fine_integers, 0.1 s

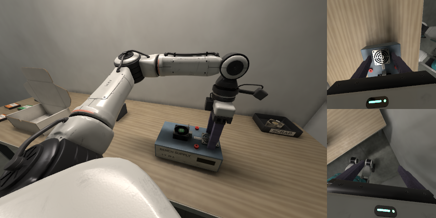R 397 -314 306, 0 0 -100, 0 -100 0, 128. L 447 218 96, 0 0 -100, -79 -62 0, 76. Base. Head 54 30. Camera 123 74 401, 50 70 -50, 81 -58 0
39661,-31426,30588,-31414,-9,10,12800,44659,21782,9567,-28227,13732,57,7609,0,0,0,9506,5277

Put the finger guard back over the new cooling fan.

39653,-31428,30590,-31416,-8,8,12800,44660,21794,9477,-28229,13737,57,7009,8,-7,0,9504,5277
